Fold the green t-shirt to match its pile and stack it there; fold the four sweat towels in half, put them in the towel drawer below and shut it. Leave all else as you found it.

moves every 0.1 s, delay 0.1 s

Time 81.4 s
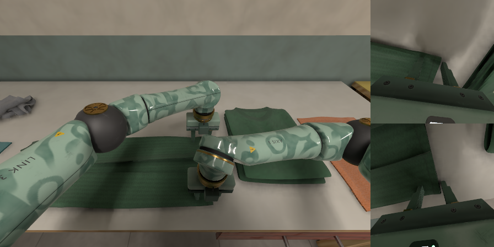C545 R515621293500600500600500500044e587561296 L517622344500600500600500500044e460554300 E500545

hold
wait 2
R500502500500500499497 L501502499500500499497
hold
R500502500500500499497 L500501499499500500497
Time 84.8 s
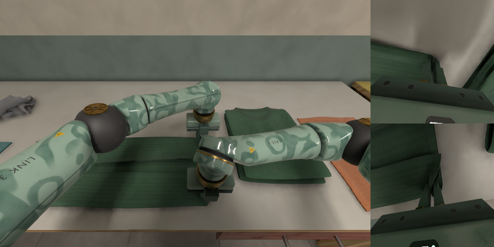C545 R515621293500600500600500500009e587561297 L517622344500600500600500500009e460554300 E500545

hold
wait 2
L500501500500500500490
hold
hold
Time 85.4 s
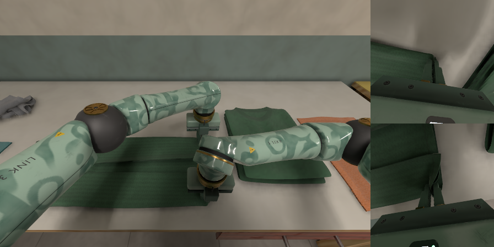C545 R515621294500600501600500500009e587561297 L517622344500600500600500500004e460554300 E500545

hold
R498494499 L497493500500500499500
R495485499500500498500 L494484500500500498500
R491475500500500497495 L490474499499500497500
R487467499500500497500 L486467498499500497500
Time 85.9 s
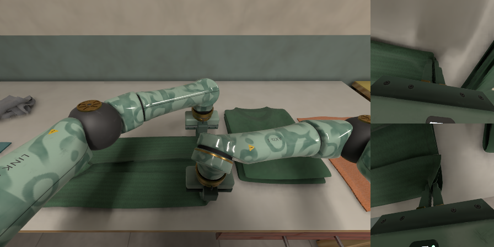C545 R514618293501600500600499500006e585559297 L515618344501600501600499500004e456553301 E500545

R485465499500500497500 L485464499500500497500
R485466499499500497500 L484465499500500497500
R484467499499500497500 L484466499499500497500e477479503
R483467499500500497500 L482466498499500497500
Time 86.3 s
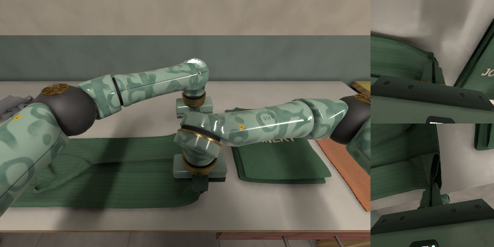C545 R509606293505600500600495500003e577549302 L510606344505600501600495500004e445546303 E500545

R482468499500500497500 L481467498500500497500
R481468499500500497500 L481468499500500497500
R480469499500500497500 L480468499499500497500
R480469498500500497500 L479468498499500497500
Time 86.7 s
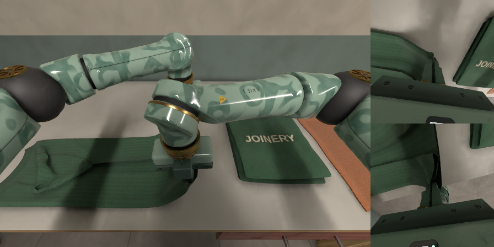C545 R500590293510600500600490500003e566539304 L501590344510599501599490500004e434538303 E500545

R478470498500500497500 L478469498500500497500
R477470498500500497500 L478469498500500497500
R476470499500500497500 L477470498500500497500
R477472499 L477472498
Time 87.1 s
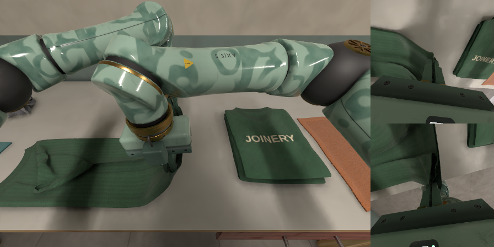C545 R491576292515599500599485500003e554528303 L491576343515599500599485500004e424531302 E500545

R481478499500500499500 L481478498500500498500
R487485499500500499500 L487485498
R494492499 L493492499
hold
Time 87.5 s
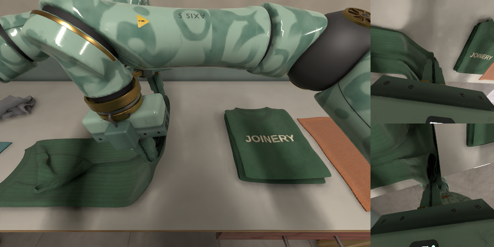C545 R483567292517599500599483500003e545519300 L483567343517598501598483500004e416527299 E500545

R500500500
R500500500 L501500500
R500500499500500499500 L500500500500500499500
hold
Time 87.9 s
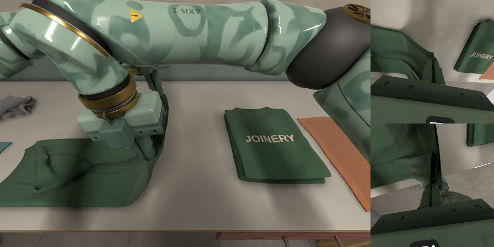C545 R482566292517599500599483500003e544519299 L482566343517599500599483500004e416526299 E500545

hold
hold
hold
hold
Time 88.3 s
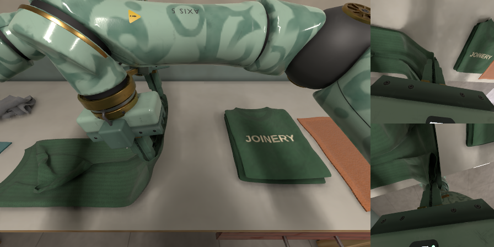C545 R482566292518598500598482500003e544519299 L482566343518598500598482500004e416527299 E500545

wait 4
B500501500
B500506500
B500514500
B500522500
B500529499
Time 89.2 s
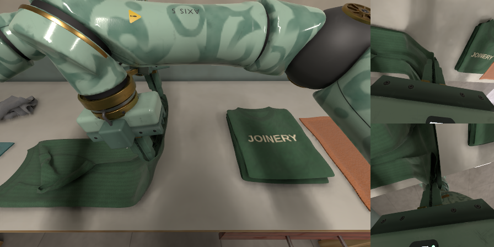C545 R482566292517598500598483500003e545519299 L482566343518598500598482500004e416527299 E500545

B500536499
L500499499 B501543499
B501548500
B500552500
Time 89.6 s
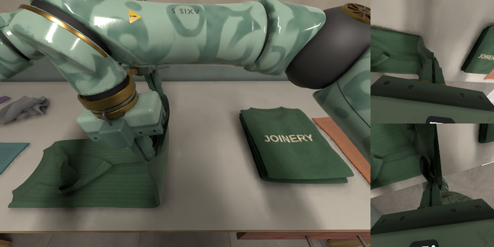C545 R482566292517598500598483500003e543519300 L482566343518598500598482500004e415527299 E500545

B500555499
R500499499 B500558499
B500559500
B501559500
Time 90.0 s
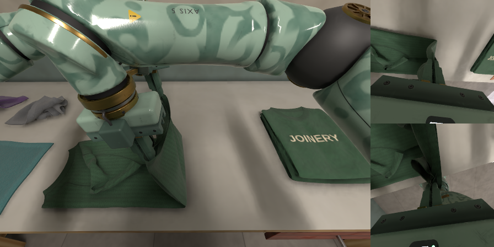C545 R482566292517598500598483500003e547519299 L482566343518598500598482500004e419527299 E500545

B501558499
B500555499
B500552499
B501548500
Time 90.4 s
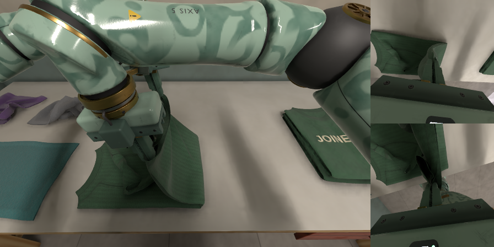C545 R482566292518598500598482500003e547519299 L482566343518598500598482500004e419527299 E500545

B501542500
B500536500
B500529499
B500522499
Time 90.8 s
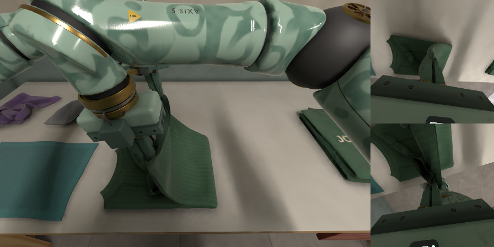C545 R482566292518598500598482500003e544519299 L483566343518598500598482500004e416527299 E500545

B500514500
B500506500
hold
hold
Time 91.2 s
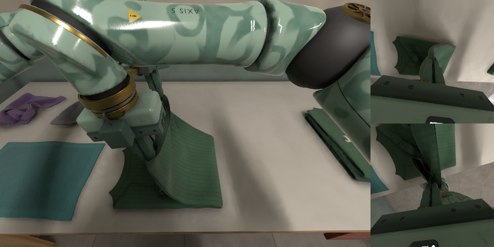C545 R482566292518598500598482500003e545519299 L483566343518598500598482500004e416527299 E500545

hold
hold
hold
hold
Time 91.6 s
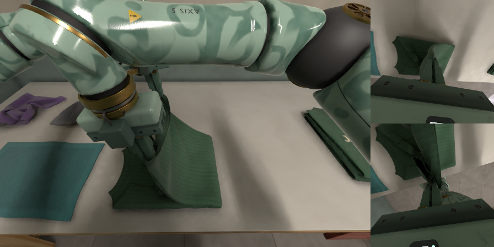C545 R482566292518598500598482500003e544519299 L482566343518598500598482500004e416527299 E500545

hold
hold
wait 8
R508496499 L508495499501500499500
R518491499500500501500 L517491499
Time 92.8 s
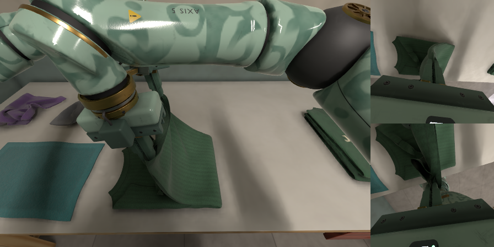C545 R482566292518598500598482500003e544519299 L482566343518598500598482500004e416527299 E500545

R527487498 L526487499501500498500
R533485498500500501500 L532485499502499497500
R535484499500499501500 L534485498502499497500
R536485499500499501500 L535485498503500497500
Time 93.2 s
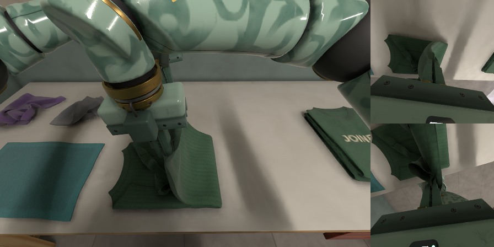C545 R490562292516599500599484500003e555516300 L491562343520598501598480500004e423524300 E500545

R536486498500500502500 L536485499503500496500
R536486498 L536486499504499495500
R537487499500500501500 L536487499505499495500
R535488499500500501500 L534488499505500494500
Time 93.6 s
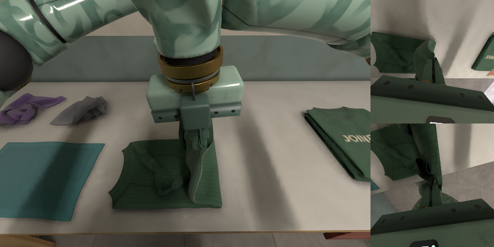C545 R508555291512599500599488500003e572513299 L508555342526596506597474500004e434521301 E500545

R528491499499500501500 L528490499504500495500
R519493500e518502495 L519493499503499497500
R509496500500500500500e509503498 L509496500
R502499499e503500499
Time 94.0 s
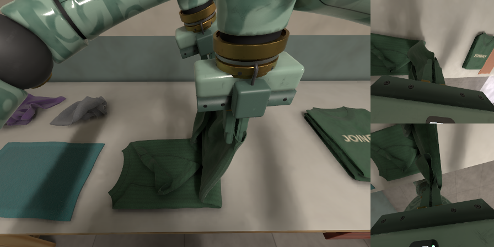C545 R521551292510599500599490501003e585513295 L520551342531594512595469499004e441520301 E500545

hold
hold
hold
hold
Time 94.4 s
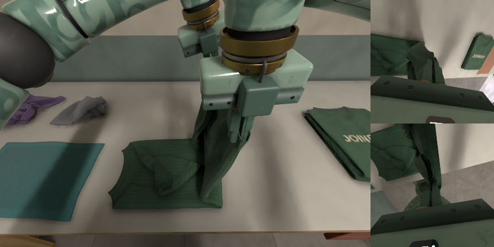C545 R521551291510599500599490501003e586513295 L521551342532594512595468499004e442520301 E500545

hold
hold
hold
hold
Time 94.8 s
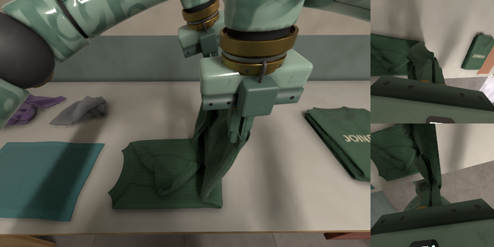C545 R521551291510599500599490501003e586513295 L521551342532594512595468499004e442520301 E500545

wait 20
B500506500
B500518500
B500532501
B499542501
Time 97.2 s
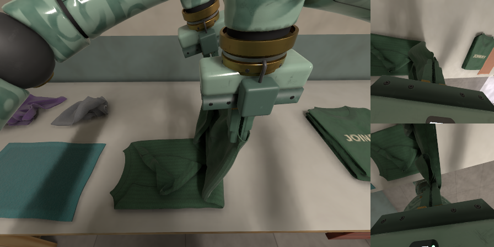C545 R521551291510600500600490501003e585513295 L521551342531594512595469499004e441520301 E500545

B499544501
B500537501
B500525500
hold
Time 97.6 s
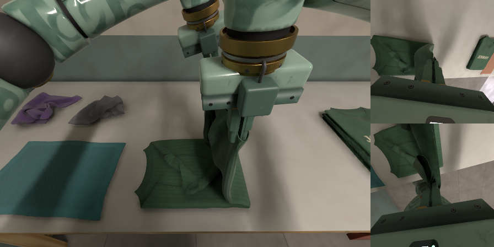C545 R521551291511599500599489501003e587513295 L521551342532594512595468499004e443520301 E500545

hold
B500500500
R498501499 L498501499
R488507499500500499500 L488507500499500500500
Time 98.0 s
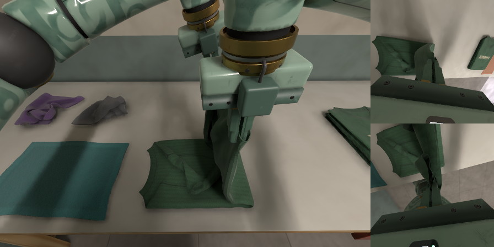C545 R521551291510599500599490501003e585513295 L521551342532594512595468499004e441520301 E500545

R482513500500500498500 L482513500498500501500
R477520500 L477520499497500502500
R472525499500500499500 L472525498497501502500
R470527499500500498500 L470528499497501502500
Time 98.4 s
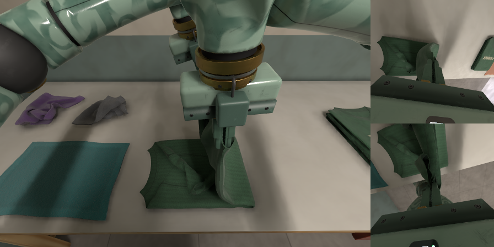C545 R515556291512599500599488501003e578515298 L514556342530595510595470500004e436524302 E500545

R471527499 L471528499496501502500
R473528499501500499500 L472529498496501503500
R474529499501500499500 L474529498497500503500
R474530499500500498500 L474530498497500503500
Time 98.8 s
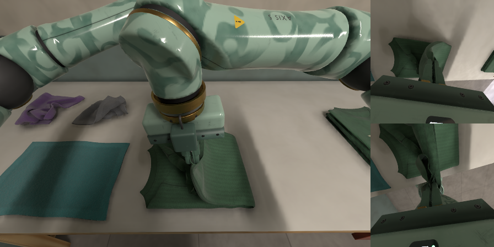C545 R502569291515599500599485500003e565522302 L502569341527596505596473500004e425531302 E500545

R475530499 L475530498497501502500
R477531499500500499500 L476531499498501501500
R478531499501500499500 L478531498499500501500
R478532499 L479532498
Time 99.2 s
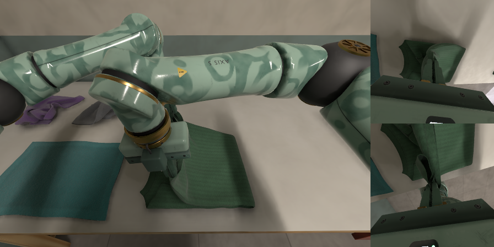C545 R492581291517599500599483500003e553530303 L492581341525597501597475500004e417540300 E500545

R479533498500500499500e478524498 L479533499e483517493
R481534499e480525497 L479534499
R481534499e480523495 L480535498
R481535498501500499500e480523493 L482535498
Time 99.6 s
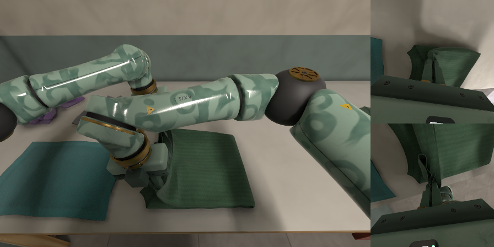C545 R483595291519598499598481500003e543540302 L483595341524597500597476500004e409548297 E500545

R484533498 L483533498
R488526499 L487526499
R492516500 L492517499
R497507499 L497508499
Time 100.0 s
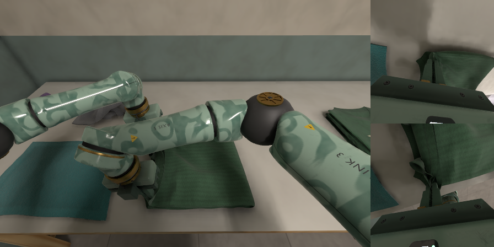C545 R475612291521598500598479500003e535549299 L475611340524597500597476500004e405556293 E500545

L499501499
L500499499500500501500
L500499500
R500500500
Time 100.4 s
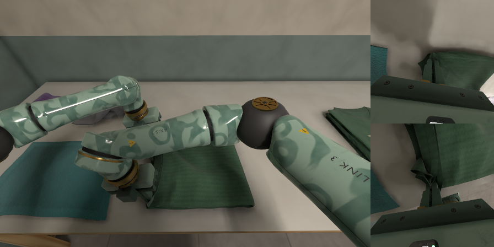C545 R474613290520598500598480500003e534550299 L474614340524597500597476500004e404557293 E500545

hold
hold
hold
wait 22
R503501499 L502501499
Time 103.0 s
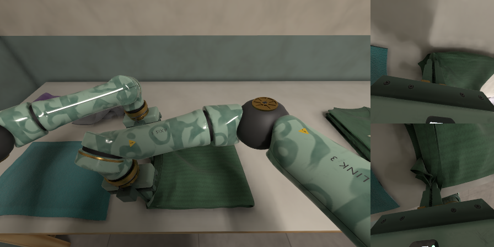C545 R474614291520598500598480500003e534550299 L474613340524597500597476500004e404557293 E500545

R505503499 L505503499
R505503500 L506504500
R505503500500500499500 L506503500
R505504500 L506503499
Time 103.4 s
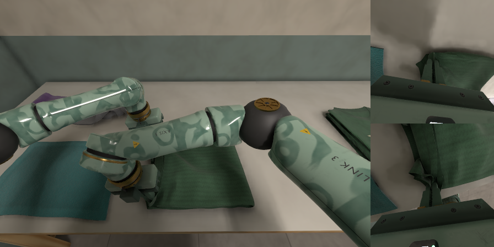C545 R475615291520598500598480500003e535551299 L475615341523597500597477500004e406558294 E500545

R505504499 L505503499
L503502500
hold
hold
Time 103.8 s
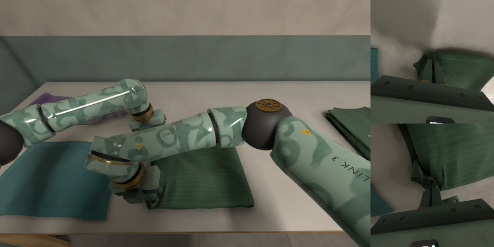C545 R477616290521598500598479500003e537552299 L477616340524597500597476500004e407559294 E500545

R498499500500500502540 L497499499500500502540
R495500500500500504540 L495499499500500505540
R494500500500500505526 L494499499500500507529
R494499499500500504500 L494499500500500507500
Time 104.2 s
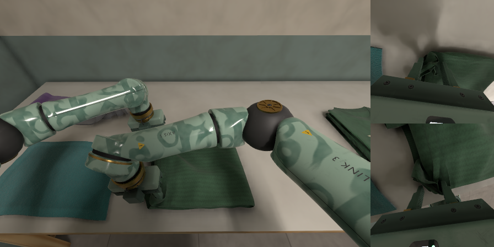C545 R476616291517599500599483500043e537552299 L476616340519598500598481500050e408558294 E500545

R496499499500500503500 L496499500
hold
L499500499500500501500
hold
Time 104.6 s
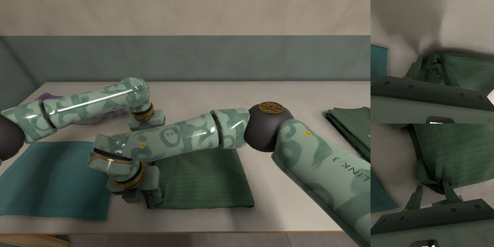C545 R474616291513599500599487500050e538553300 L474616340514599500599486500050e409556295 E500545

hold
hold
R497500500500500501500 L498499500500500501500
R494501500500500502500 L495500499500500502500
R491501499500500503500 L491500499500500503500
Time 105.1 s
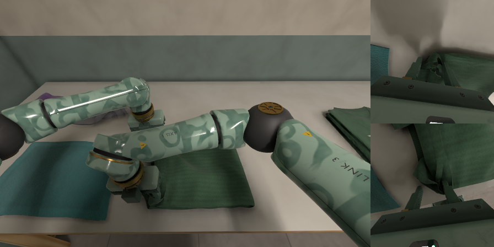C545 R473616291512599500599488500050e538554299 L473616340512599500599488500050e409556295 E500545

R490500499500500504500 L489500499500500504500
R489500500500500505500 L488500499500500504500
R488501500500500505500 L488500499500500505500
R488501499500500505500 L488500500500500505500
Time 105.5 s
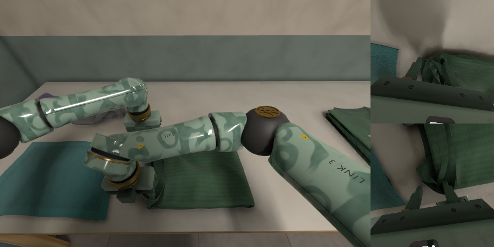C545 R469617291506600500600494500050e537555299 L469616340507600500600493500050e407555295 E500545

R489500499500500504500 L488500500500500504500
R492500499500500503500 L490500499500500503500
R494501499500500503500 L493500499500500503500
R497500500
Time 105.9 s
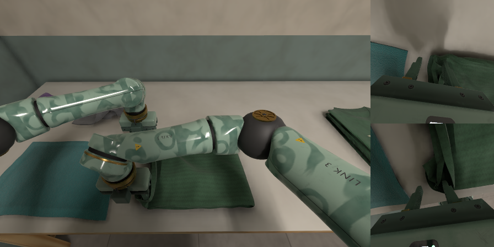C545 R465617290501600500600499500050e536557298 L464617340501600500600499500050e406554295 E500545

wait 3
R500500499
hold
hold
R497500499 L496501499
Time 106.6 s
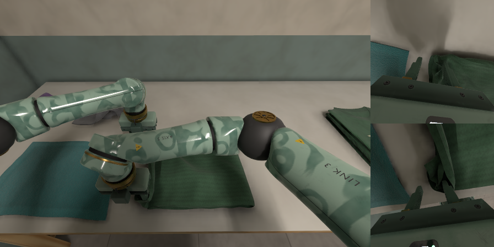C545 R464617290500600500600500500050e536558298 L464617340500600500600500500050e406554295 E500545

R494501499501500501500 L492502499
R491502500501500502500 L489502499
R490502500500500503500 L487502499
R490501499500500503500 L487502498
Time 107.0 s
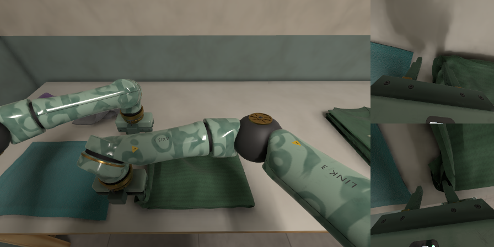C545 R461618291498600500600502500050e534558297 L460618340500600500600500500050e404554294 E500545

R492501499500500503500 L489501498
R495500499500500503500 L493500499
R497499500 L497499499
R499498500500500501500 L498497499
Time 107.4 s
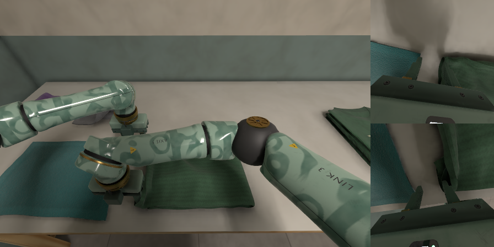C545 R458618290494600500600506500050e534560296 L456618340500600500600500500050e401555292 E500545

R500496500 L499495499
R501493501 L500493499
R501491501 L501491498
R501489501 L501489498
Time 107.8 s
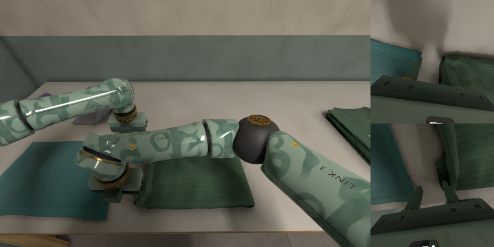C545 R458616291493600500600507500050e534559297 L455616340500600500600500500050e400554292 E500545

R501487501 L500487499
R502485502 L500485500
R503484502 L501484500
R503487502 L501486499
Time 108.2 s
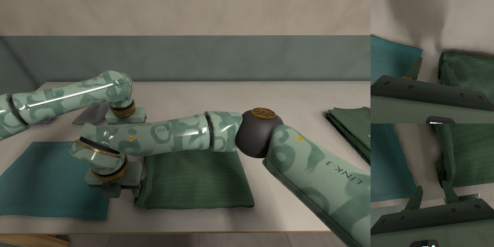C545 R459610292493600500600507500050e534556298 L456610339500600501600500500050e400551292 E500545

R502490501 L500490499
hold
L500498500
hold
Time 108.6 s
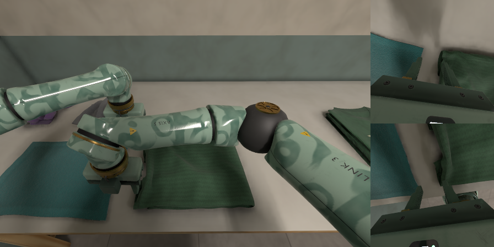C545 R459607292493600500600507500050e535553299 L455607339500600500600500500050e399548292 E500545

hold
B500498500
B500489500
B500474501
B500459501
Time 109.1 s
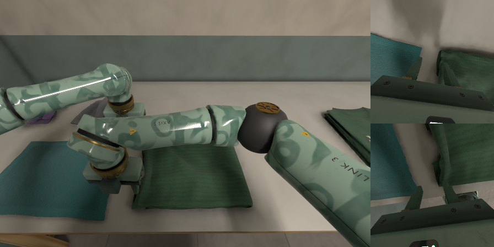C545 R460607292494600500600506500050e535553299 L456607339500600500600500500050e399548292 E500545

B500450501
B501447501
B501451501
B500460501
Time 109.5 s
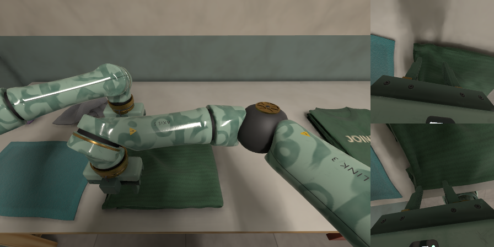C545 R459607292493600500600507500050e532553299 L455607339500600500600500500050e396548292 E500545

B500474500
hold
hold
hold
